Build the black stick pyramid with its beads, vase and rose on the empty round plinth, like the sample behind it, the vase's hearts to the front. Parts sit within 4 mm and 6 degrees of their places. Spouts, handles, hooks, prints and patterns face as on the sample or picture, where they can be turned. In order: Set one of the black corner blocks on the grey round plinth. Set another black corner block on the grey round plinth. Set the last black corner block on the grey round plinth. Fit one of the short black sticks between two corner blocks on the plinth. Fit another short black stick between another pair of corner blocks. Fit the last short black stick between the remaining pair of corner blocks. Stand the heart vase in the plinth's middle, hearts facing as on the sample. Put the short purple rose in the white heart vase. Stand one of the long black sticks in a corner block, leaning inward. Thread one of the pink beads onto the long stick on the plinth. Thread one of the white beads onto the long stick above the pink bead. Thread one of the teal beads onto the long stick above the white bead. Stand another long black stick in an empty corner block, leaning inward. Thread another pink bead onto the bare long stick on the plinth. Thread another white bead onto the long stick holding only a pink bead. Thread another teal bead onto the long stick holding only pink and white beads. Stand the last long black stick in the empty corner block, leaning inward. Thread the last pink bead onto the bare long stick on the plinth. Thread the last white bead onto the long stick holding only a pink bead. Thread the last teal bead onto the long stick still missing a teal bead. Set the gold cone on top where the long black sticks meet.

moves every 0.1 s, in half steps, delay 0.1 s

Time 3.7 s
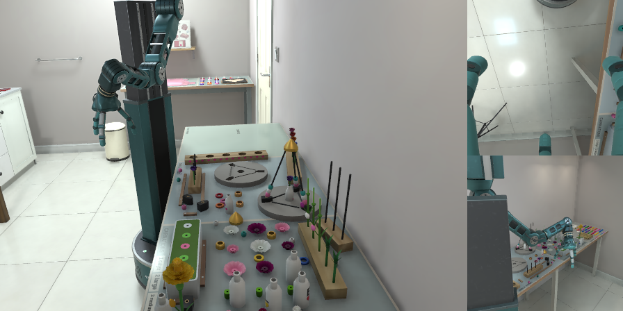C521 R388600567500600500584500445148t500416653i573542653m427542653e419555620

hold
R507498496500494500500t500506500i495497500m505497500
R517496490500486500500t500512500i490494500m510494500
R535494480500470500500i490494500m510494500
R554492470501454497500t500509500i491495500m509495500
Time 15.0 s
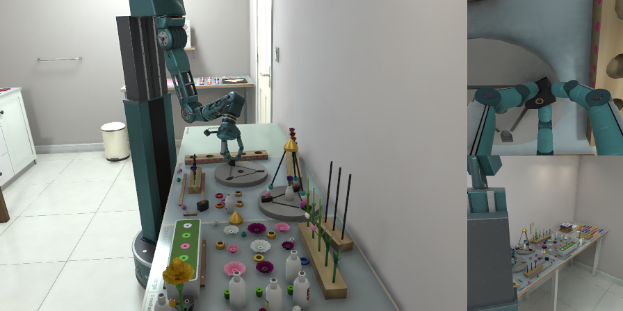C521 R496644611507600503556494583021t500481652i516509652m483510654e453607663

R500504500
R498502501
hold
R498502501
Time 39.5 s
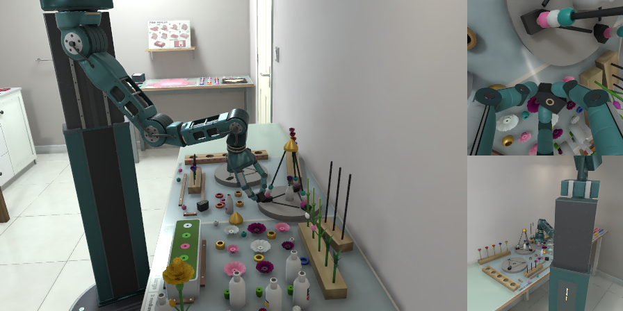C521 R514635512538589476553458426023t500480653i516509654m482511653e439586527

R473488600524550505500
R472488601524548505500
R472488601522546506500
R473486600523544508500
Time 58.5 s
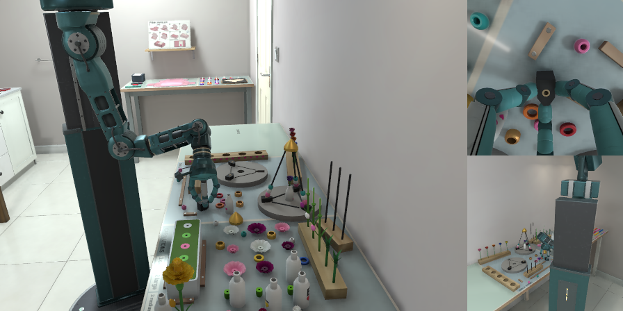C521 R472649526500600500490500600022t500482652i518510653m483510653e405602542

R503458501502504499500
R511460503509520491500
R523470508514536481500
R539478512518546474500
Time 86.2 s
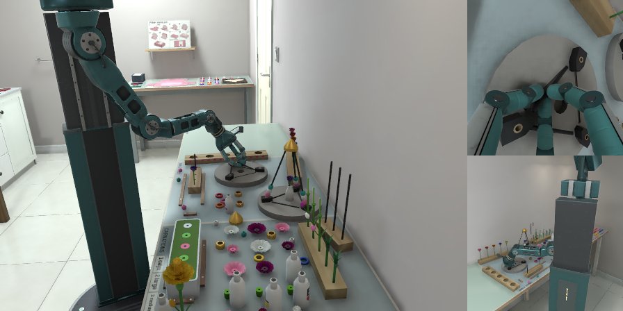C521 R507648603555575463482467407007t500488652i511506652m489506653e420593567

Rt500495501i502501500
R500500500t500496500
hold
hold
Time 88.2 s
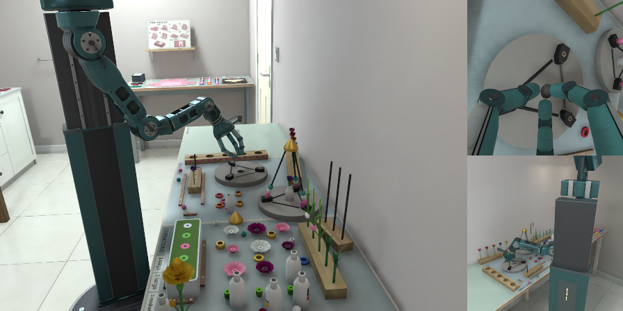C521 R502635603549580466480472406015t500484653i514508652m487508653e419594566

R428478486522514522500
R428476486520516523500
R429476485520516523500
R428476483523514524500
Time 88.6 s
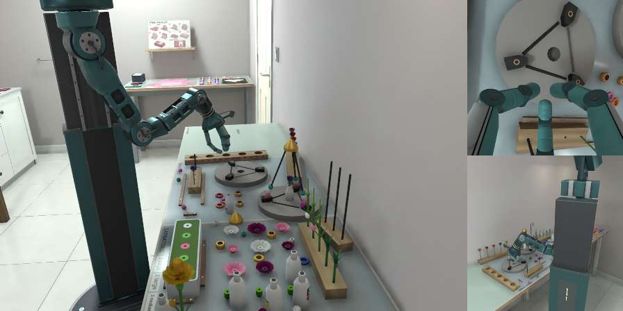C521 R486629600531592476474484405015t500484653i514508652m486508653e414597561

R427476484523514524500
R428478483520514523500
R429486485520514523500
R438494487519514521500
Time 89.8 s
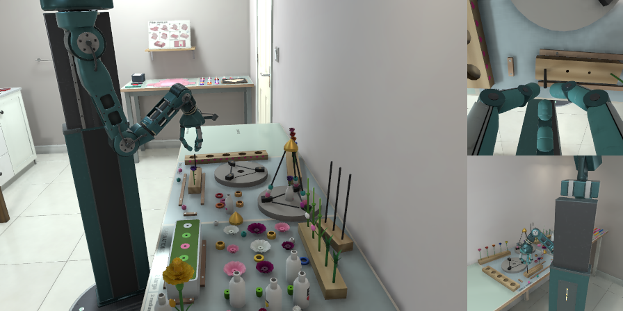C521 R459626595500600500459500409015t500484653i514508652m486508653e403602550

R500542500
R500550500
R499542498
R499526498
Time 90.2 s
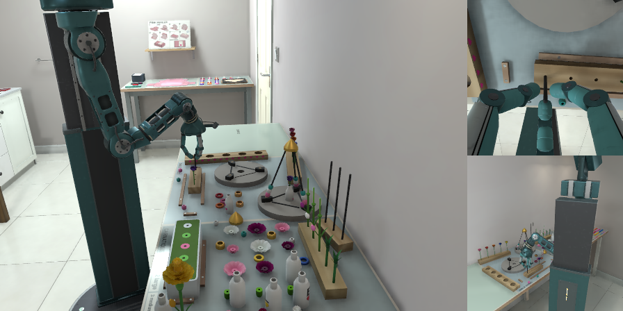C521 R459635595500600500459500409015t500484653i514508652m486508653e400603548

R500512500500500500500
hold
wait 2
Rt500505500i496498501m505497500
hold
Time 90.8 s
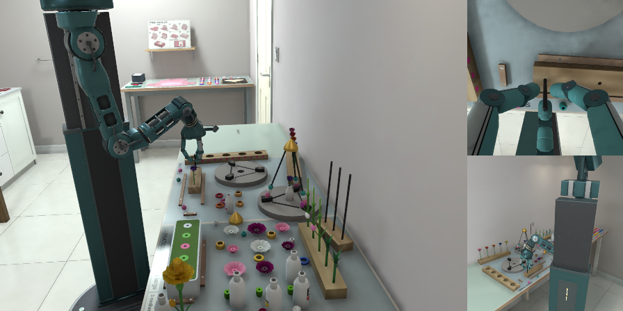C521 R459637595500600500459500409015t500484653i514508652m486508653e399603548

Rt500505500i496498500m506497499
Rt500506500i494497499m506497499
Rt500505500i495497500m505497500
Rt500501500i497498500m502499500
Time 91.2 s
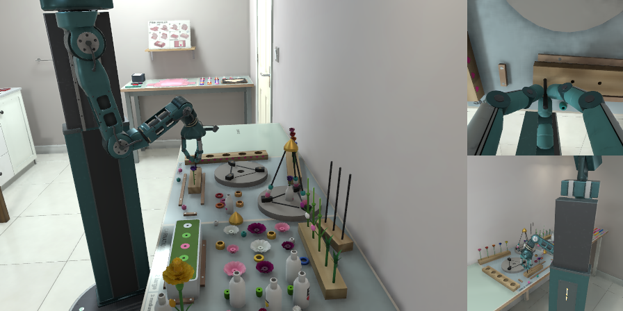C521 R459637595500600500459500409004t500489653i510506653m492505653e399603548

Rt500503498i496498497m504498497
hold
hold
hold
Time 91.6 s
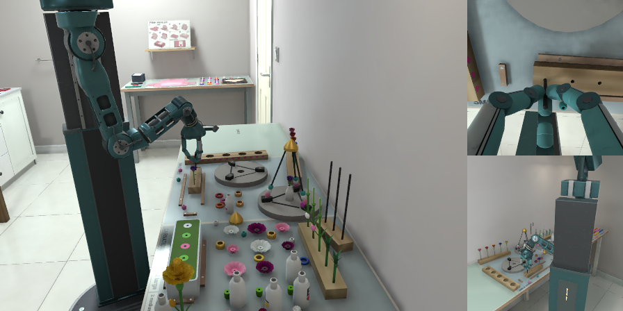C521 R459637595500600500459500409002t500491653i509505653m493504653e399603548

hold
R500486500
R500472500
R500456500
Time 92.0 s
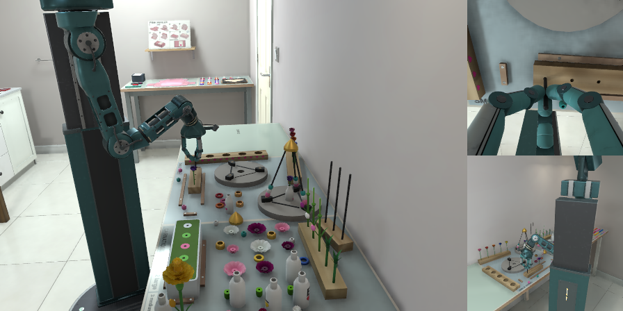C521 R459635595500600500459500409002t500491653i509505653m493504652e399603548

R503448498502502499500
R516456496508510493500
R532472491514518488500
R548490484518522483500
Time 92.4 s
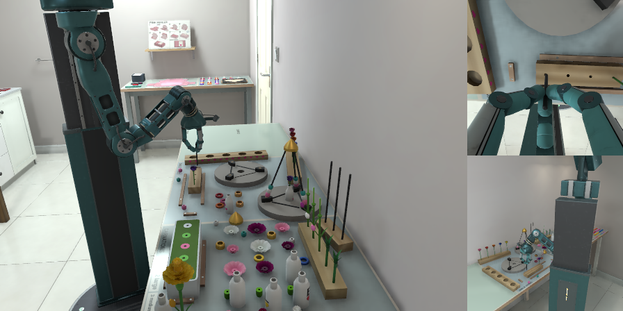C521 R462626594504600504455505411002t500491653i509505652m493504652e402602549

R561502482519522480500
R563508481519524480500
R563506481520524479500
R561506482520524479500
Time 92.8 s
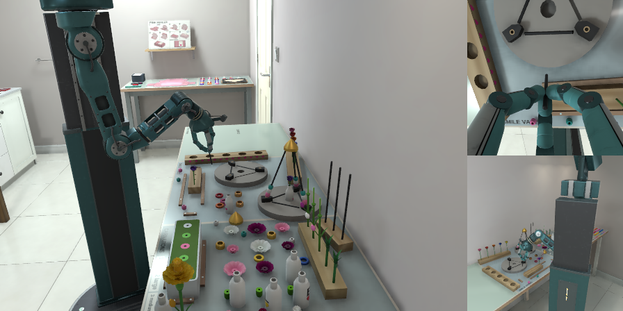C521 R475626591519597516442525422002t500491653i509505652m493504652e399603546

R561506482519524480500
R560508480519524480500
R562512479519524480500
R562516479519526480500
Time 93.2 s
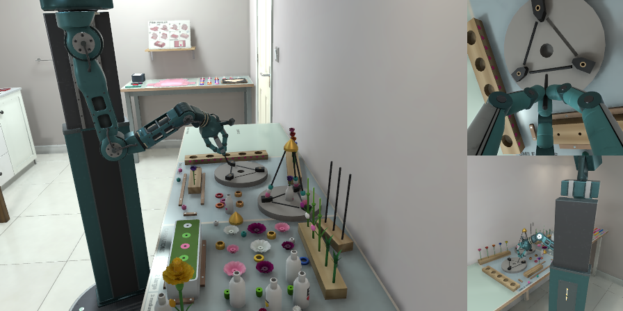C521 R489627587537590525434544439002t500491653i509505652m493504652e396603544

R560518480519526480500
R555518480519526480500
R548520482518524483500
R530520488513518486500
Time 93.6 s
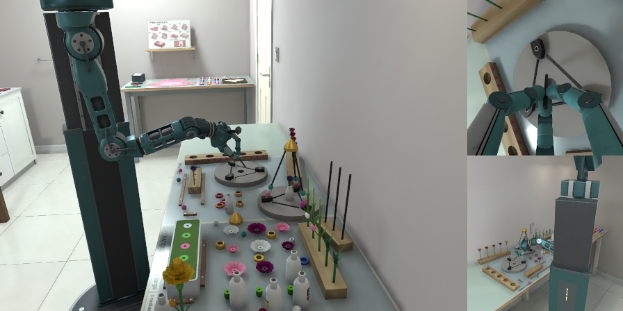C521 R502631583553579529432561459002t500491653i509505652m493504652e396603543

R514518492507512492500
R503510498503506496500
hold
R500500500
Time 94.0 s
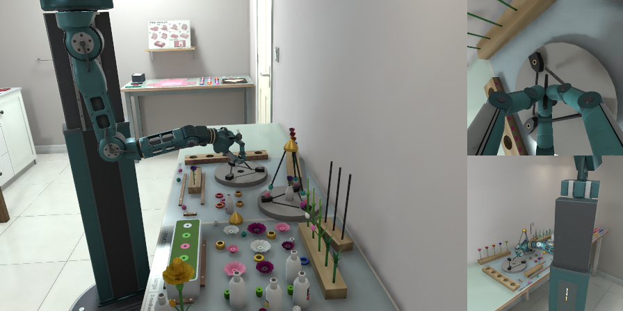C521 R506634581560575528432566468002t500491653i509505652m493504652e395604543

hold
R500500500
R501500502
R510506501
R519512501502500499500
R519516501
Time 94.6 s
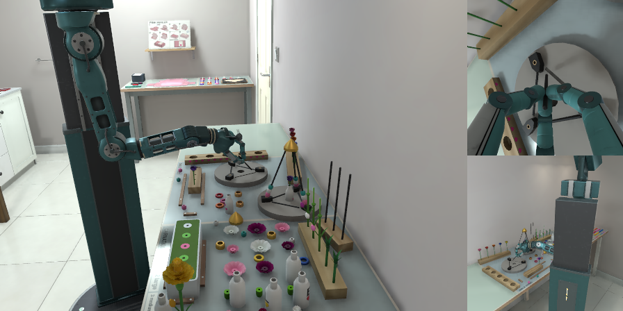C521 R506634582560575528432566468002t500491653i509505652m493504652e396603543

R511520499
R494524494
R479528491
R476534490
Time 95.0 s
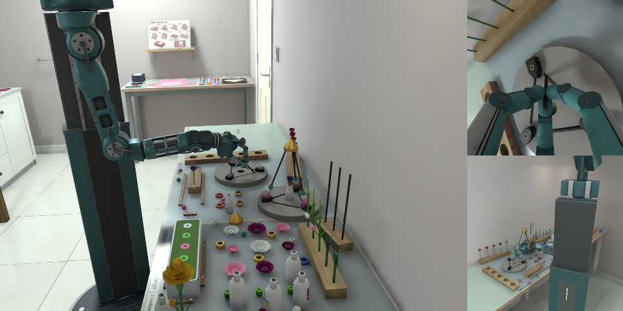C521 R509639581560575529432567468002t500491653i509505652m493504652e398603544

R484536493
R494532497
R497524499
R500514500t500502499i495498498m505499498
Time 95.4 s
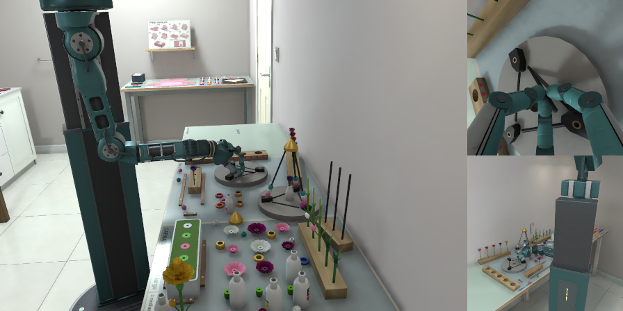C521 R505646580560575529433567468003t500491652i510506653m492504653e395604543

Ri495498498m505499498
Rt500501499i494498497m505499498
Ri494498497m505499498
Ri495499498m504499499
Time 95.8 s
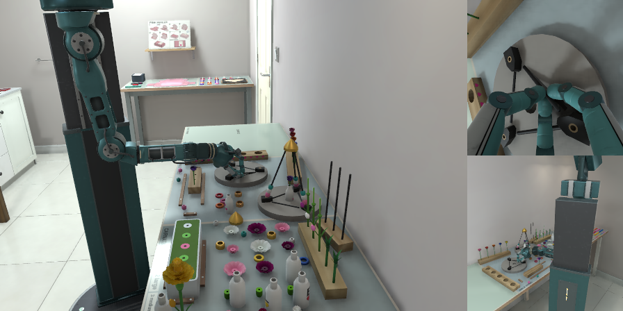C521 R505648580560575529433567468003t500492652i510506653m492505653e395604543

Rt500501500i499500499m501500499
Rt500500501i501500500m499500500
Rt500499500i501501500m499501500
Rt500498500i502501500m498501500
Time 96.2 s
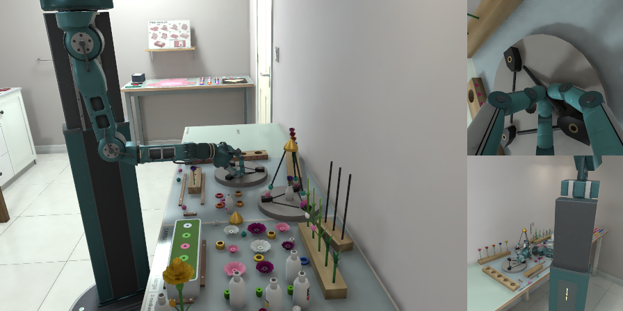C521 R505648580560575529433567468004t500491652i511506653m492505653e395604543

Rt500497500i502501500m498501500
Rt500494500i505503500m495503500
Ri504502500
Rt500496500
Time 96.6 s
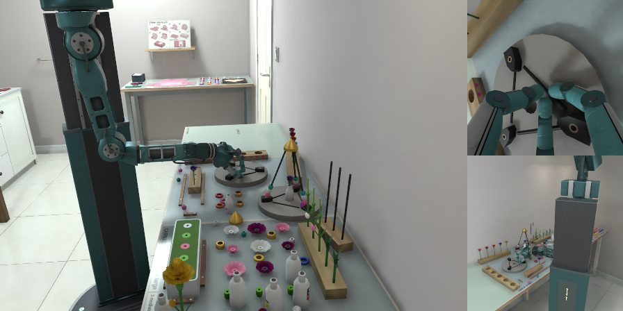C521 R505648580560575529433567468009t500488652i513507653m489506653e395604543

hold
R500500500i502501500
R500498500i502501500m499500500
hold
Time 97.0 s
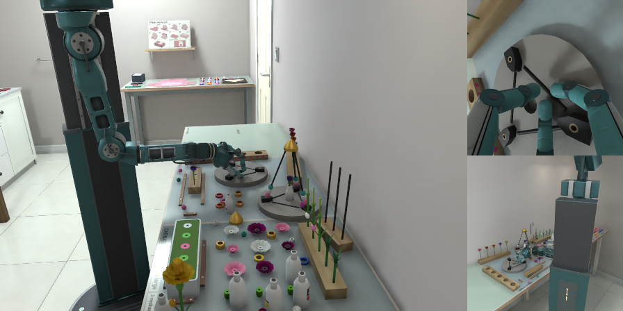C521 R505647580560575529433567468016t500484652i515509652m486508653e395604543

R500498500i499500500
R500496500
Ri498499500
hold
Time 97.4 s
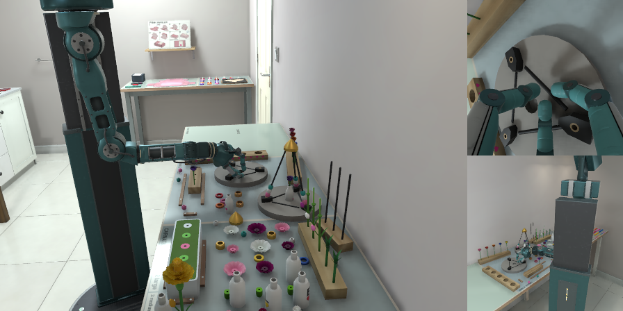C521 R505647580560575529432567468016t500484652i515509652m486508653e395604543

hold
R500490500t500494500i505503500m495503500
R500476500t500490500i508505500m491505500
R498462501
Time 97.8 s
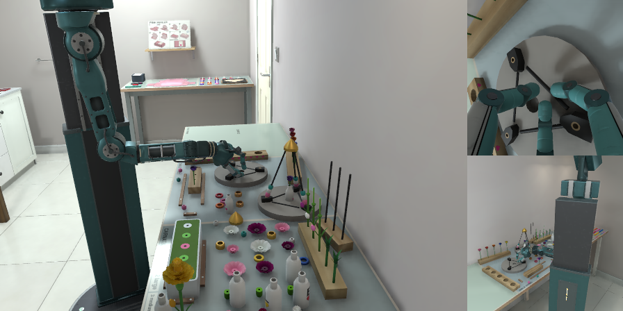C521 R505645580560575529433567468020t500481652i516509652m484509653e395604543

R500452500497498499500
R501458502483486494500t500498500
R502470503466472489500
R502478503459464484500
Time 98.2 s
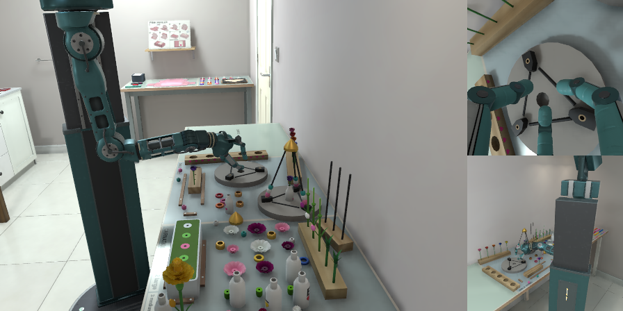C521 R505637580560575526437565457035t500474652i522513652m477513653e394604543

R502482503458462482500
R502486503457462481500
R502490503459460480500
R503492501459458480500
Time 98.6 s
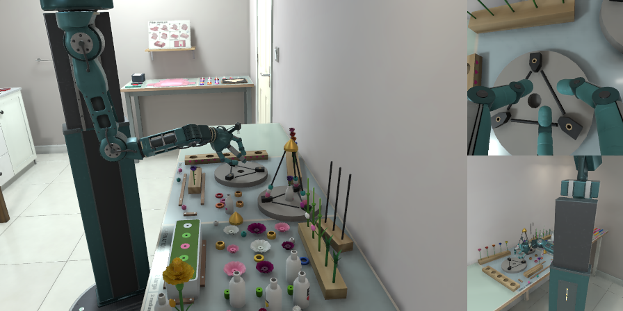C521 R505633581564574519463552423035t500474652i522513652m477513653e397603543

R503496498459458480500
R504498495460458479500
R503502494463458479500
R502502492463458479500
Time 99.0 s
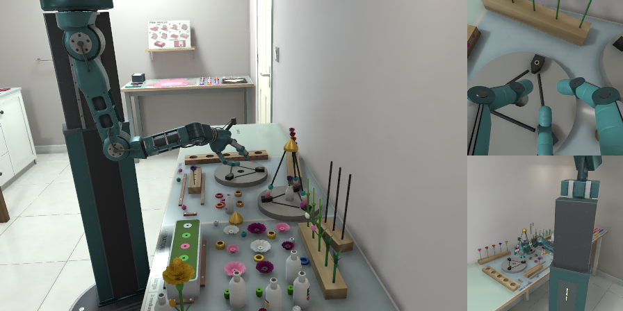C521 R506632580570569519498529404035t500474652i522513652m477513653e400603543

R501504490462456478500
R500506488462456478500
R501506486465456478500
R499506482465456478500
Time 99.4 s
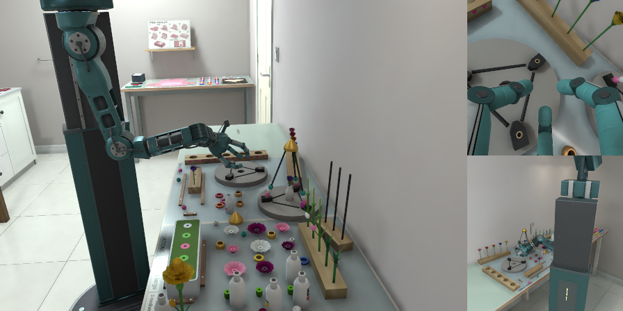C521 R506633578574563524532499405035t500474652i522513652m477513653e403603543

R498508480465454478500
R497508479465454478500
R496508477467454477500
R495508475468454479500
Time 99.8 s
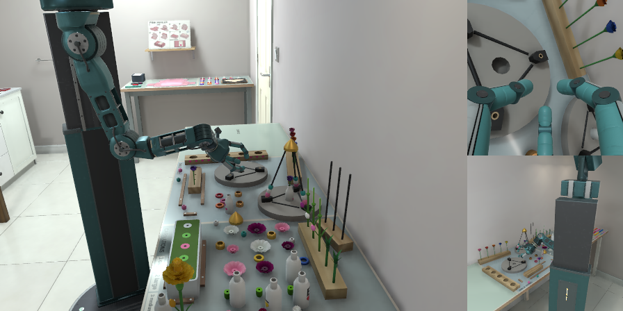C521 R506634574574558534559468426035t500474652i522513652m477513653e407602541

R495508475468452479500
R496506472468452479500
R495506471468452479500
R494504469468452479500
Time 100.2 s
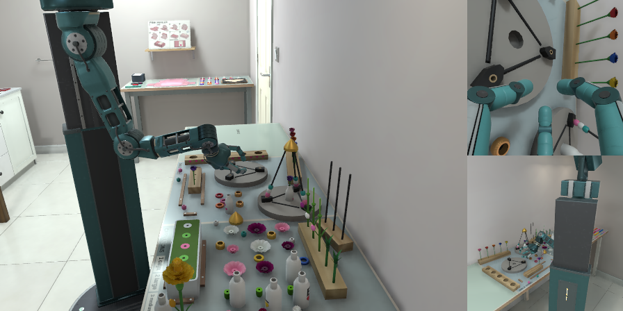C521 R504636568569556547572443461035t500474652i522513652m477513653e411601540

R494504469467452482500
R493502467467452482500
R492500465468450484500
R493498463469450485500
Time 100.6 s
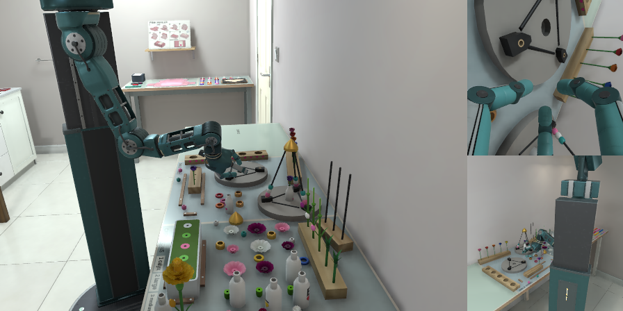C521 R502637561558559556570428503035t500474652i522513652m477513653e416599538

R495494462469450485500
R494492460469448485500
R493490458469448485500
R493488458469448485500
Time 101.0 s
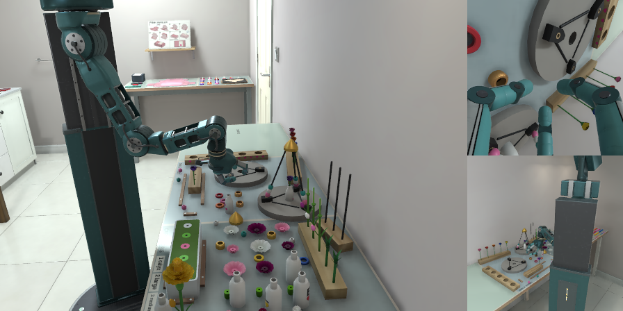C521 R501636552542567561552427545035t500474652i522513652m477513653e421597536

R493488456468448488500
R492486454467450491500
R492486454467448491500
R492486454467448491500
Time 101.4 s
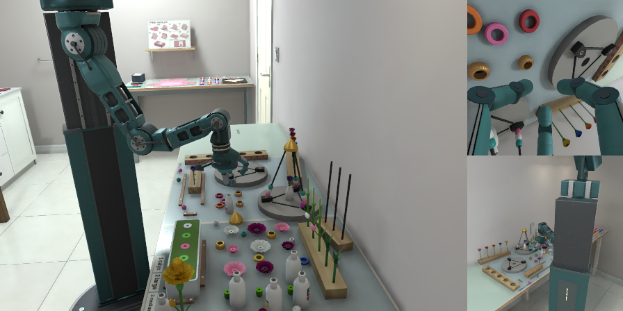C521 R499634542525579557522438576035t500474652i522513652m477513653e425595535

R491484452467448491500
R490486453468448493500
R488488454468448493500
R489492456467448494500
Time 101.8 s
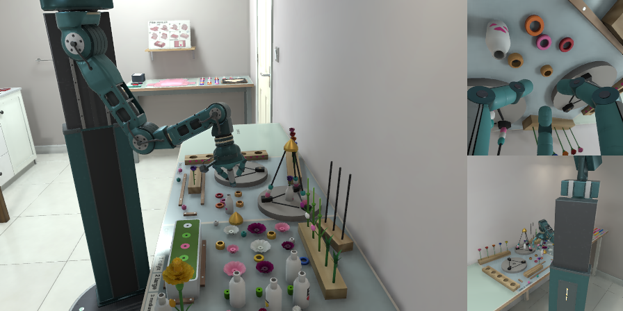C521 R496631531510590543485459590035t500474652i522513652m477513653e427594534

R490496458468448495500
R491498464468448495500
R492502470468448495500
R494510478468450495500
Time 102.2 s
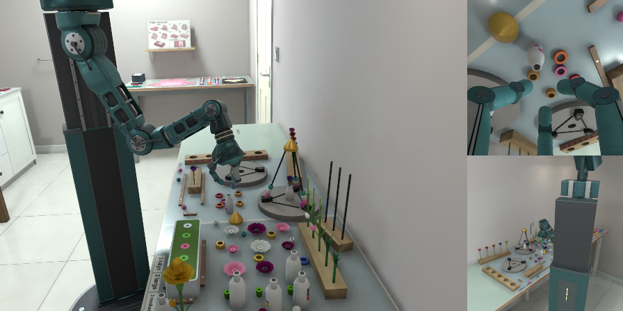C521 R494630522501598522449482584035t500474652i522513652m477513653e425595535

R495514482470454496500
R495512491476464498500
R498508497486476499500
R499504498493488499500
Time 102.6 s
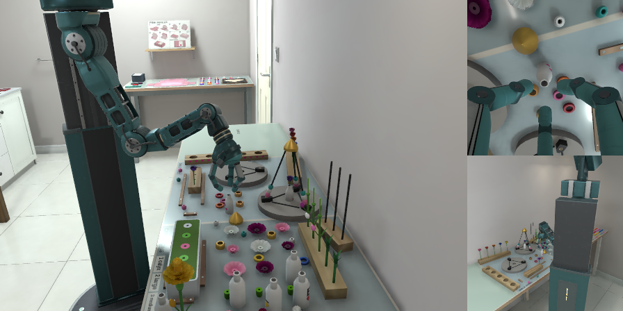C521 R493633518500600502425498566035t500474652i522513652m477513653e419598537

hold
hold
R500514500502498499500
R501532497502496499500
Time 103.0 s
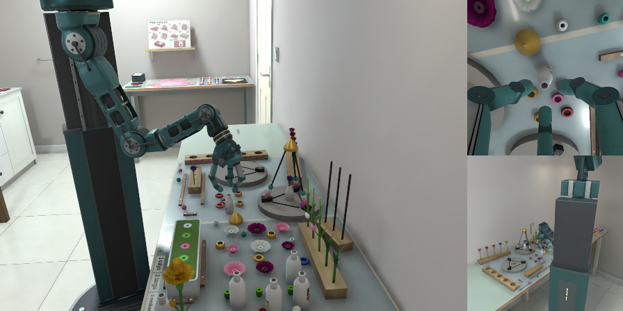C521 R493633518500600500423500564035t500474652i522513652m477513653e418598537

R501550497500496500500
R499558498
R498550501
R500532500
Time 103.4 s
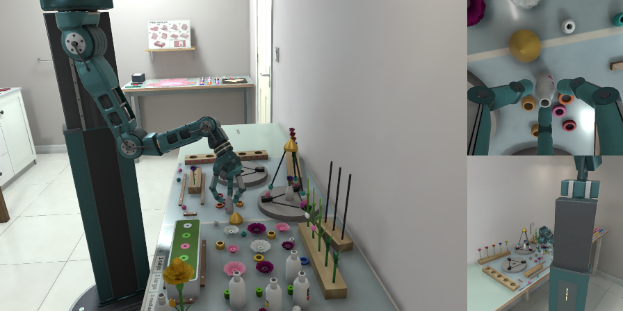C521 R493644518500600500421500562035t500474652i522513652m477513653e416599538

R500514500
hold
hold
R500500500t500502500i498499500m503498500
Rt500505500i496497500m505497500
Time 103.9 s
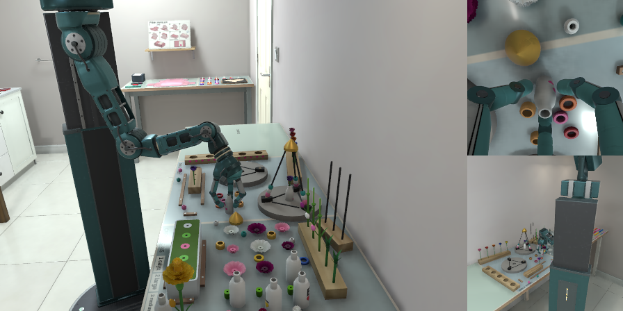C521 R493647518500600500422500562035t500474652i522513652m477513653e415599538

hold
Rt500505500i496497500m505497499
Rt500505500i495497500m505497499
Rt500505500m503499500
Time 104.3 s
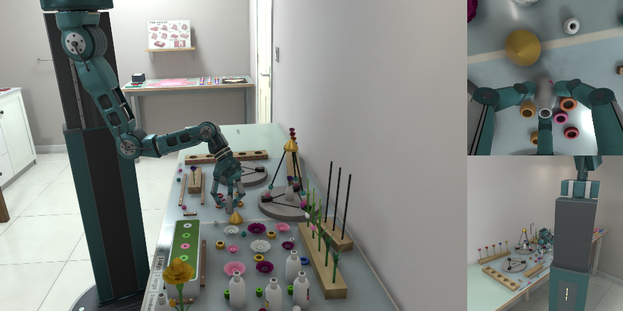C521 R493647518500600500422500562025t500479653i518510653m482510653e415600538

Rt500502499i496498498m504498498
Rt500506497i491495495m510494495
Rt500510495i486492492m515491492
Rt500511495
hold
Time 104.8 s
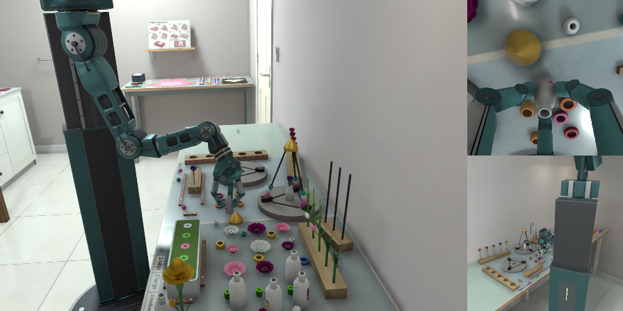C521 R493647518500600500422500562022t500480652i517510652m483510652e415600538

Rm513492493
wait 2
R500492500
R500482500
R500466500
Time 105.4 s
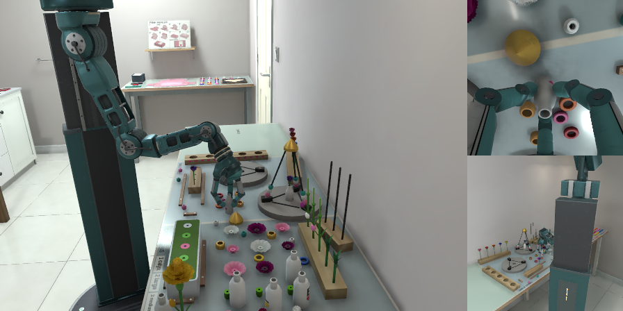C521 R493646518500600500422500562022t500481652i517510652m483510652e415599538

R500458504
R509460532501504502500
R517466564501508502500
R522480584501510502500
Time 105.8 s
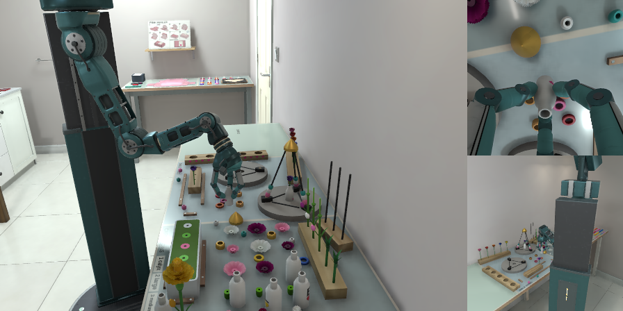C521 R494639521500600500422500563022t500481652i517510652m483510652e417599538

R522492593501510502500
R523496595501510502500
R523496595501510502500
R520498597500510500500
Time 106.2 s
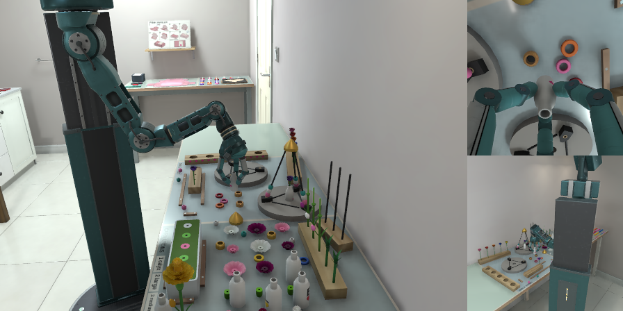C521 R499636540499600501427499569022t500481652i517510652m483510652e423596545

R520498597500510500500
R519498595500510500500
R517500596500510500500
R514502598499510498500
